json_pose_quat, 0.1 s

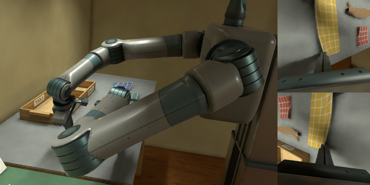R 620 -62 40, 0 -44 -90, 1 90 -44, 2. L 400 -61 39, -1 -44 -90, -1 -90 44, 2. Base. Camera 253 895 604, 9 -94 -34, -99 -13 10
{"right": {"position": [0.620, -0.062, 0.040], "rotation": [0.002, -0.004, -0.974, 0.224], "gripper": 0.002}, "left": {"position": [0.400, -0.061, 0.039], "rotation": [0.224, 0.974, -0.004, -0.002], "gripper": 0.002}, "base": [0.000, 0.000, 0.000]}

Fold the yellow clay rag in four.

{"right": {"position": [0.620, -0.036, 0.026], "rotation": [0.003, -0.004, -0.962, 0.273], "gripper": 0.000}, "left": {"position": [0.399, -0.035, 0.025], "rotation": [0.273, 0.962, -0.004, -0.003], "gripper": 0.001}, "base": [0.000, 0.000, 0.001]}
